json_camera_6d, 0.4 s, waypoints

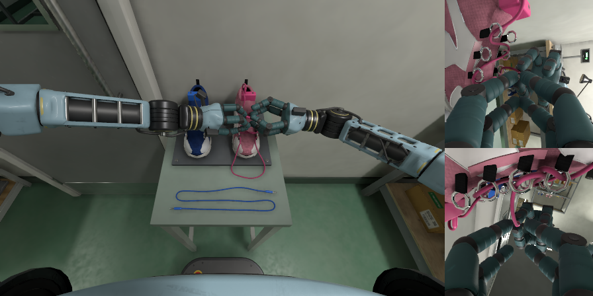R 93 -92 537, -99 -10 7, -12 94 -33, 14, tips 19 -15 131, 19 15 131, -19 15 131, -19 -15 131. L 59 -77 537, 89 -2 46, 41 -43 -81, 0, tips 19 8 132, 19 -8 132, -19 -5 132, -19 7 132. Base. Head 0 55. Camera 1372, 0 -56 -83
{"right": {"position": [0.093, -0.092, 0.537], "rotation": [0.028, 0.336, 0.942, -0.120, 0.936, -0.330], "gripper": 0.014, "thumb": [0.019, -0.015, 0.131], "index": [0.019, 0.015, 0.131], "middle": [-0.019, 0.015, 0.131], "ring": [-0.019, -0.015, 0.131]}, "left": {"position": [0.059, -0.077, 0.537], "rotation": [-0.212, -0.905, 0.370, 0.411, -0.426, -0.806], "gripper": 0.000, "thumb": [0.019, 0.008, 0.132], "index": [0.019, -0.008, 0.132], "middle": [-0.019, -0.005, 0.132], "ring": [-0.019, 0.007, 0.132]}, "base": [0.000, 0.000, 0.000], "head": [0.001, 0.959]}

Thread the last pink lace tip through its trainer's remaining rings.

{"right": {"position": [0.090, -0.092, 0.537], "rotation": [0.029, 0.336, 0.942, -0.120, 0.936, -0.330], "gripper": 0.014, "thumb": [0.019, -0.015, 0.131], "index": [0.019, 0.015, 0.131], "middle": [-0.019, 0.015, 0.131], "ring": [-0.019, -0.015, 0.131]}, "left": {"position": [0.060, -0.076, 0.536], "rotation": [-0.213, -0.904, 0.370, 0.411, -0.427, -0.805], "gripper": 0.000, "thumb": [0.019, 0.003, 0.130], "index": [0.019, 0.000, 0.129], "middle": [-0.019, 0.002, 0.129], "ring": [-0.019, 0.000, 0.129]}, "base": [0.000, 0.000, 0.000], "head": [0.001, 0.959]}
